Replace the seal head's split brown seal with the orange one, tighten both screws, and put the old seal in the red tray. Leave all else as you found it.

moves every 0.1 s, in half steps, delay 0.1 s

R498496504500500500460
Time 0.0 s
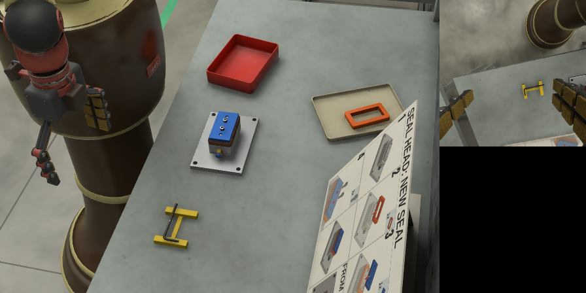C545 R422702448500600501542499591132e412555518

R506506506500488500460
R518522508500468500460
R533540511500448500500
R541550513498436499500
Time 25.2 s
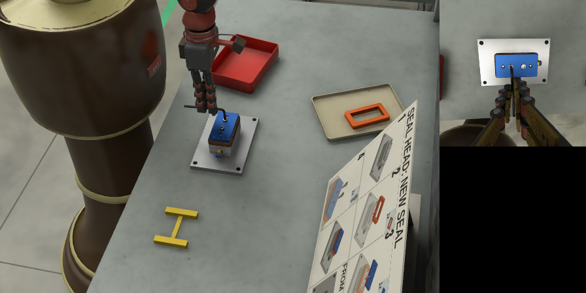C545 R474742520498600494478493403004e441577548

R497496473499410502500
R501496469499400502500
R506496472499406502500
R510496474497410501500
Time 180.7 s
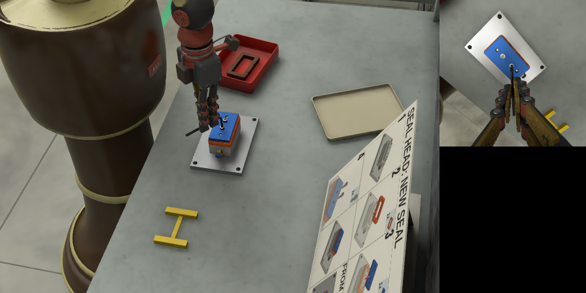C545 R474742508499600495550496414004e447574535

R497496535503612499500
R499490513500548500500
R499478486500456500500
R498478470500404500500
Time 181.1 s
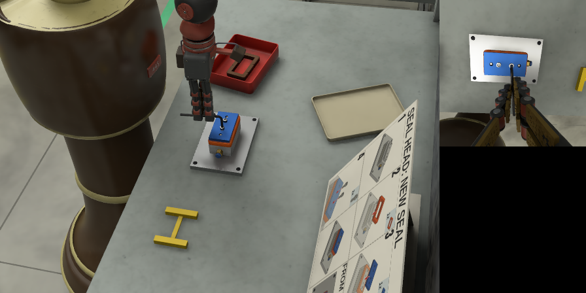C545 R473741513496600496488496401004e446574539

R503488465500394500500
R510498469500394500500
R519498474499394502500
R523496478499396502500
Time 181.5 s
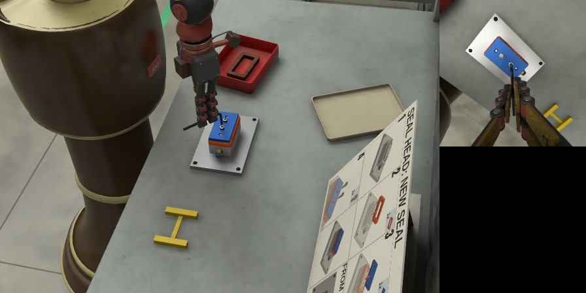C545 R474739507500600495559497420004e446572535

R527496483500398500500
R527496488498398499500
R530496496498396499500
R533496502500392500500
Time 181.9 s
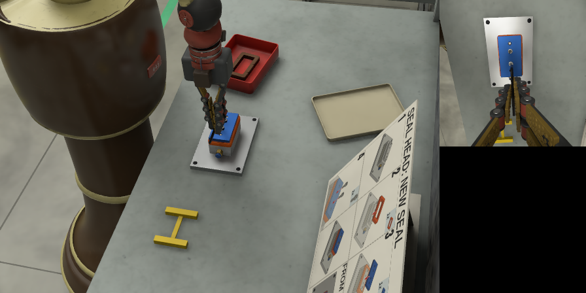C545 R479739503502600496597497475004e449572531

R535498510500390500500
R534498517500390500500
R529498525500386500500
R526498532498384499500
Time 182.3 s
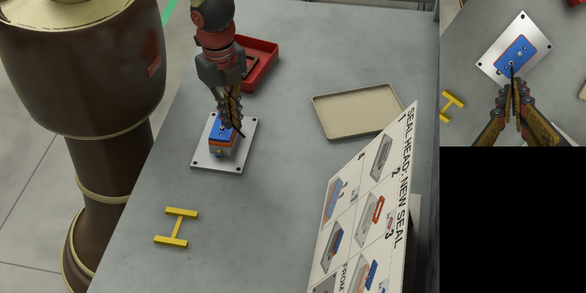C545 R488739504504600499579497562004e453573532

R517498539498382499500
R510496544500382500500
R500498546500382500500
R489500544500382500500
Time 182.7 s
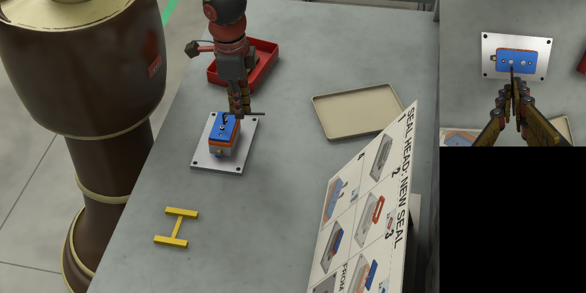C545 R492739512503600503502497600004e454574536

R480500541500382500500
R470498534499382502500
R462498527499382502500
R456500522501382503500
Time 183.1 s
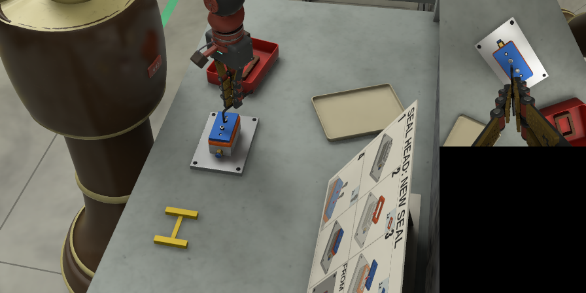C545 R489739521500600504423497564004e453574541

R453498511502382501500
R450498500500382500500
R462498495500408500500
R481498497499456502500
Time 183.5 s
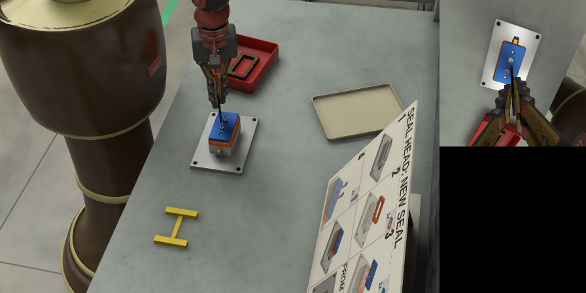C545 R479739523497600503402497480004e450572542

R496498498
hold
R499496502500500500500
R497496501
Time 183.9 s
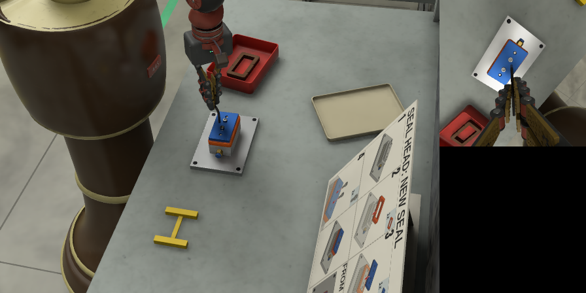C545 R477740523495600502408496461004e449572542

hold
R498498495501498498500
R501500487501494498500
R501502485501492498500
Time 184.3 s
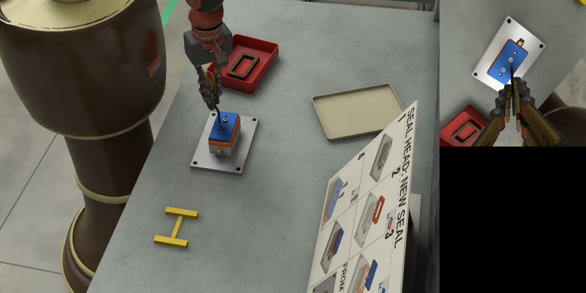C545 R477740523496600502408497460004e449572542

R501502489501494498500
R500502496
R498502499498498499500
R497504501498500499500
